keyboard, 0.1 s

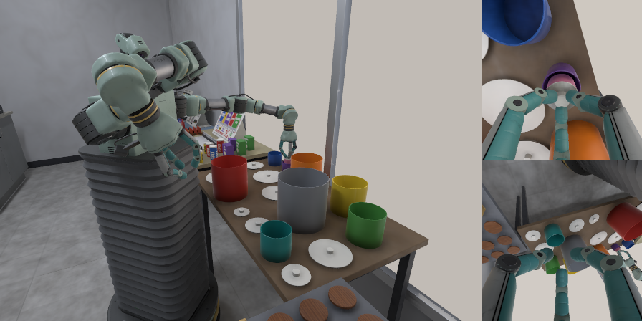R -141 225 582, 33 87 38, 19 -45 87, 28, tips 0 -22 146, 19 11 147, -19 11 147. L 256 496 1411, 1 100 -1, 84 0 54, 14, tips 0 15 145, 13 -8 145, -13 -8 146. Base. Camera 589, -1 34 94, 100 3 0

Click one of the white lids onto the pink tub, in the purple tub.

L> f8 z3
